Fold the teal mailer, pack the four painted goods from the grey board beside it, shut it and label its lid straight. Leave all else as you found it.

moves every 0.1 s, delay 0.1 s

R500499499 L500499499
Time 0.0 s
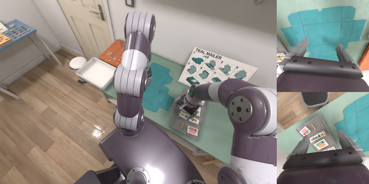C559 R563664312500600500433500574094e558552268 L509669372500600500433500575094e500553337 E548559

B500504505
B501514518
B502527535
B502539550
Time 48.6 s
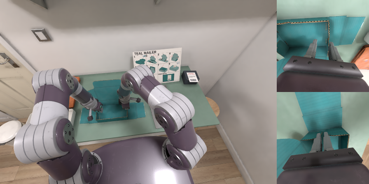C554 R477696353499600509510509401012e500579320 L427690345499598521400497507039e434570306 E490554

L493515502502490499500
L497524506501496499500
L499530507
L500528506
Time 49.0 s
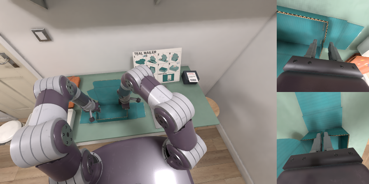C554 R477696353499600509510509401012e500579320 L423696347498597524401500489039e432578305 E490554

L501522505
L501514503
L501508501500500501461
hold
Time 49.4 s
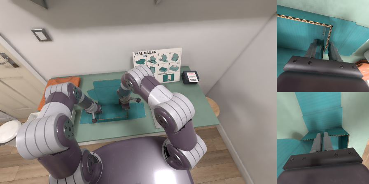C554 R477696353499600509510509401012e500579319 L422707349498597524401500489039e431588307 E490554

hold
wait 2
L501500500
L501501500
L500502500
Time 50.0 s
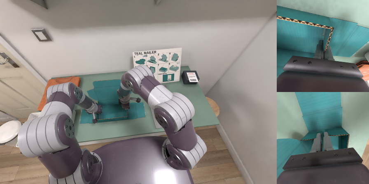C554 R477696353499600509510509401012e500579320 L423708349498597523401500489006e431589308 E490554

L500503500
L501504500
L501505500
L501506500
L501507500
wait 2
R501499499
R501492499
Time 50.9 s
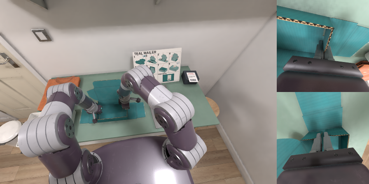C554 R476696353499600509510509401011e500579320 L422708350498597524401500489006e431589309 E490554

R502486500499502500500
R504484501499505500500
R510490500498510500500
R517498500498517500500
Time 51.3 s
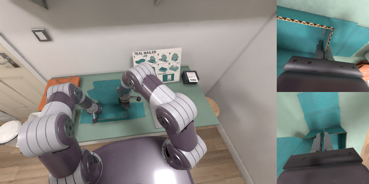C554 R477690353499600508507508401013e501575319 L422708350498597524401500489006e431589309 E490554

R524502500498524501500
R530503498497529501500
R533503498496533501500
R534505499496535501487
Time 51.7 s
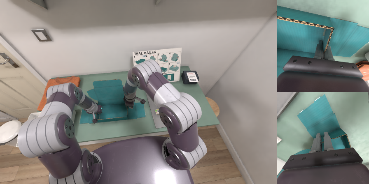C554 R488691352500600505472504404013e507573321 L422708349498597524401500490006e431589309 E490554

R532509502497536500500
R529512505498536500500
R527515507499536500500
R526516507500535499500
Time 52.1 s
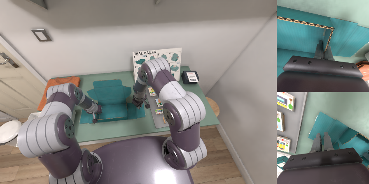C554 R502694353499600500426499433013e515575325 L422708349498597524401500490006e431589308 E490554

R523514507501532499500
R519512506501528499500
R515512504500520500500
R510513503500514500500
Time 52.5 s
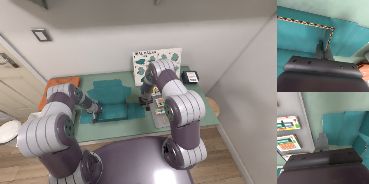C554 R512701356500600500403500476000e521580330 L422708349498597524401500489006e431589308 E490554

R505515502501507499500
R501517501
R500513499500500500500
R500507500
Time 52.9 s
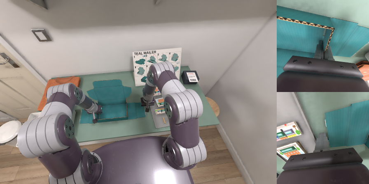C554 R515708357500600500401500489000e522586333 L422708349498597524401500489006e431589308 E490554

R500504500
R500504500
R499504500
R499504500
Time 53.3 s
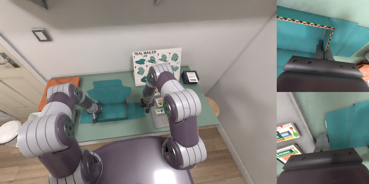C554 R515710357500600500401500489000e522588333 L422708349498597524401500489006e431589308 E490554

hold
hold
R499502501 L500507500500500500500
R499499501
R497499502500499500500
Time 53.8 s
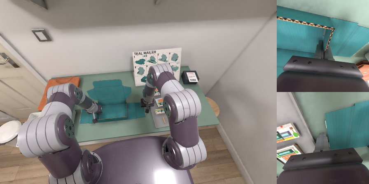C554 R515710357500600500401500489000e522588334 L422708350498597524401500490006e431589308 E490554

R495500502500498500500
R495500501
R495499500
R496496500
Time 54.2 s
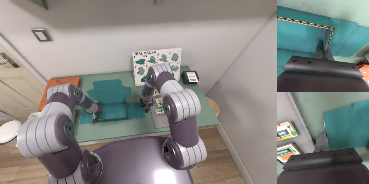C554 R513710357500600500401500488000e521588333 L422708349498597524401500490006e431589308 E490554

R497493500
R497490500
R496488500
R493485499
